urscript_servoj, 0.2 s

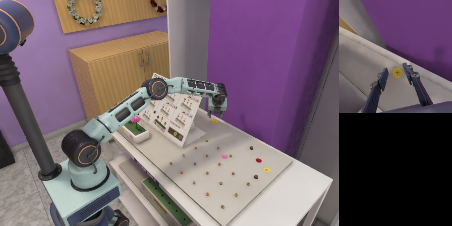R joints -3 67 -26 48 61 55 -76, 817 9 65, 42 36 -84, 65 -76 0, 51. Torso joints 373. Base. Camera -136 -698 819, 55 65 -53, 75 -66 -4
servoj([-0.0441, 1.1775, -0.4587, 0.8428, 1.0634, 0.9664, -1.3240])
rq_move(161)
set_torso([0.373])
set_base([0.000, 0.000, 0.0000])

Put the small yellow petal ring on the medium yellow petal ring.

servoj([-0.0417, 1.1838, -0.4583, 0.8326, 1.0616, 0.9694, -1.3190])
